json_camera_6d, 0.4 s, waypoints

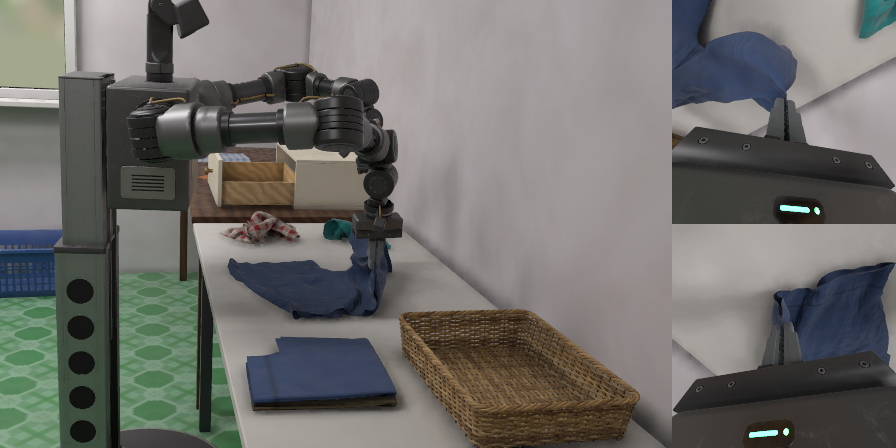R 91 93 1833, -6 93 37, -98 2 -21, 3. L 126 -85 2191, 21 95 22, 57 -30 77, 3. Base. Camera 666, 6 -97 -24
{"right": {"position": [0.091, 0.093, 1.833], "rotation": [0.204, 0.373, -0.905, -0.977, 0.024, -0.210], "gripper": 0.003}, "left": {"position": [0.126, -0.085, 2.191], "rotation": [-0.797, 0.033, 0.603, 0.568, -0.299, 0.767], "gripper": 0.003}, "base": [0.000, 0.000, 0.000]}

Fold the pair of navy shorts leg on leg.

{"right": {"position": [0.090, 0.092, 1.828], "rotation": [0.206, 0.388, -0.898, -0.976, 0.013, -0.219], "gripper": 0.004}, "left": {"position": [0.098, -0.100, 2.194], "rotation": [-0.902, 0.059, 0.429, 0.405, -0.231, 0.884], "gripper": 0.003}, "base": [0.000, 0.000, 0.000]}
